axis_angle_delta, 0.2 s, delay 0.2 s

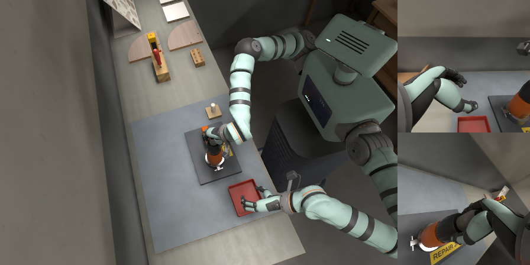R 529 27 1046, 0 0 -100, 62 -78 0, 43, tips 12 11 105, 18 67 105, 3 67 105. L 470 266 1090, 24 -67 -71, -94 -34 0, 46, tips 13 -10 104, 18 -69 105, 4 -69 105. Base. Camera 617 421 1894, -4 -47 -88, -96 25 -9

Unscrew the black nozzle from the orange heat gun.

right position: 0.0 0.0 0.0; rotation: 0.01 0.00 1.00 40.1; gripper: 2.8; thumb: 0.4 3.7 -1.2; index: -0.1 -2.5 -0.6; middle: 0.1 -1.3 -0.3
left position: 0.0 -0.1 0.0; gripper: 4.6; thumb: 0.0 0.0 0.0; index: 0.0 -0.1 0.0; middle: 0.0 0.1 0.0
base: 0.0 0.0 0.0
